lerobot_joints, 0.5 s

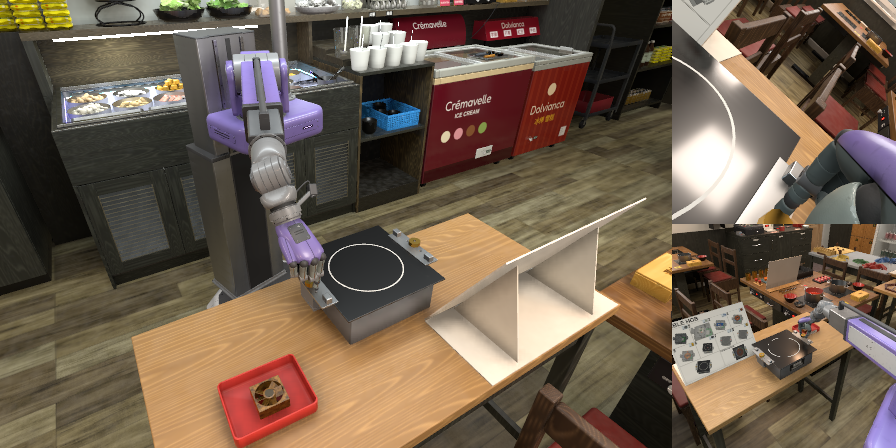R joints 34 83 112 19 -51 -32, 646 -334 112, -1 1 -100, 98 -18 -1, 5, tips 14 29 121, 15 66 123, 7 32 73, -8 28 66, -17 31 57. Torso joints 706. Base. Camera 1140 -759 668, -59 60 -54, 71 70 0
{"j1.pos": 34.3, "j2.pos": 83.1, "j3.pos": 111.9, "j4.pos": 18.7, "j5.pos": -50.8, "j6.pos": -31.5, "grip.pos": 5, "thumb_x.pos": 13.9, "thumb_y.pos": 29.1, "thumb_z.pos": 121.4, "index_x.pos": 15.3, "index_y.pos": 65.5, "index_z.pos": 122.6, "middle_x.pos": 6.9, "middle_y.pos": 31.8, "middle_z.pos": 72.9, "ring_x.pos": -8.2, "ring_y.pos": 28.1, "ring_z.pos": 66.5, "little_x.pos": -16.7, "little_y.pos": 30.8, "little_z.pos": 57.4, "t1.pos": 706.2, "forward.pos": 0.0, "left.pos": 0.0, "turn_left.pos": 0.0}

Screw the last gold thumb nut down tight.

{"j1.pos": 23.0, "j2.pos": 83.2, "j3.pos": 119.5, "j4.pos": -31.2, "j5.pos": -61.0, "j6.pos": 59.3, "grip.pos": 0, "thumb_x.pos": 16.7, "thumb_y.pos": 41.3, "thumb_z.pos": 118.1, "index_x.pos": 17.1, "index_y.pos": 52.4, "index_z.pos": 119.7, "middle_x.pos": 6.9, "middle_y.pos": 33.0, "middle_z.pos": 70.1, "ring_x.pos": -8.2, "ring_y.pos": 29.3, "ring_z.pos": 62.6, "little_x.pos": -15.9, "little_y.pos": 31.0, "little_z.pos": 57.0, "t1.pos": 706.2, "forward.pos": 0.1, "left.pos": 0.0, "turn_left.pos": 0.0}
